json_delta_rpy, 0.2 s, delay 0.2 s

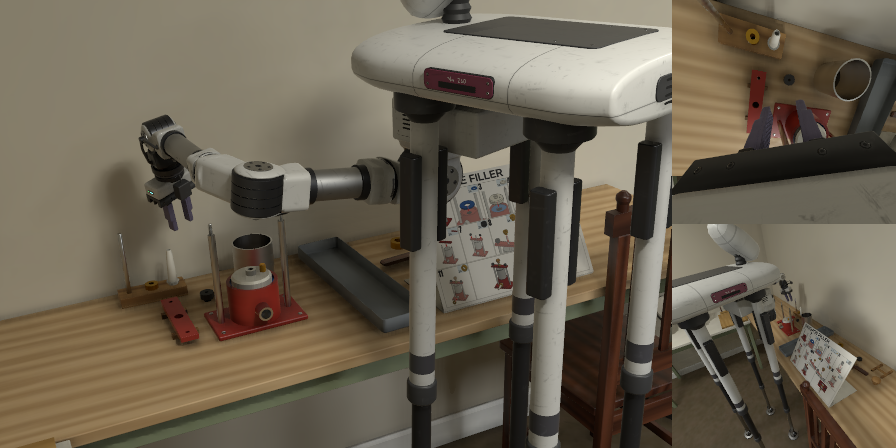R 727 288 231, 16 -18 -97, 10 -97 20, 34. Base. Camera -789 1124 894, 70 -60 -38, -66 -75 -5

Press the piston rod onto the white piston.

{"arm": {"position": {"x": 40.4, "y": 29.3, "z": -5.2}, "rotation": {"roll": 3.3, "pitch": -5.4, "yaw": -11.4}, "grip": 0.34}}
